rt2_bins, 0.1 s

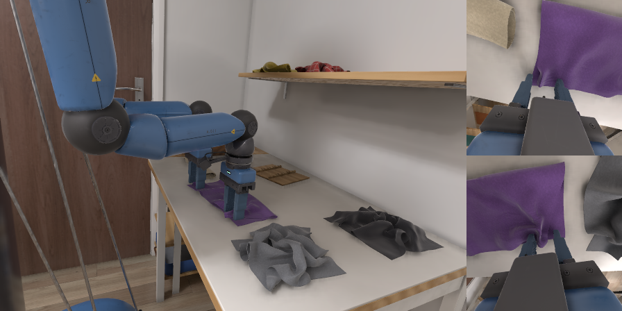R 430 -113 20, 0 0 -100, 10 -99 0, 37. L 399 108 21, 0 0 -100, 13 -99 0, 47. Base. Camera 132 -685 336, 43 87 -25, 90 -42 8

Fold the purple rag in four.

0 128 126 128 128 128 128 119 128 130 128 128 128 128 115 128 128 128
